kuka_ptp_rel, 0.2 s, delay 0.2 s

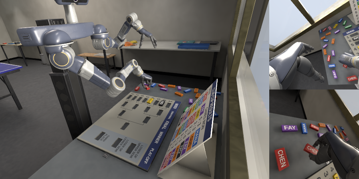R joints -30 50 -61 66 13 -70 53, 396 263 33, 1 0 -100, 83 55 1, 10, tips 15 30 124, 15 65 125, 7 43 66, -10 40 59, -21 40 53. L joints 83 83 -48 114 83 -98 24, 399 352 335, 0 0 -100, -100 0 0, 96, tips 15 12 123, 21 -106 124, 4 -106 125, -13 -107 122, -28 -104 102. Torso joints 557. Base. Camera 595 -801 546, -25 86 -44, 97 24 -7

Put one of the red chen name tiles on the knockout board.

R: PTP_REL {A1 10.64, A2 -6.74, A3 -3.50, A4 11.22, A5 -4.01, A6 -3.73, A7 -1.90}
R: GRIP(0.0)
R: SET_thumb({thumb_x -0.9, thumb_y -1.2, thumb_z 0.5})
R: SET_index({index_x 0.4, index_y 1.0, index_z 0.9})
R: SET_middle({middle_x 0.1, middle_y 1.0, middle_z -1.5})
R: SET_ring({ring_x -1.0, ring_y 0.8, ring_z -0.4})
L: PTP_REL {A1 0.15, A2 -0.30, A3 -0.17, A4 0.15, A5 -0.18, A6 0.12, A7 -0.14}
SET_torso({t1 1.5})
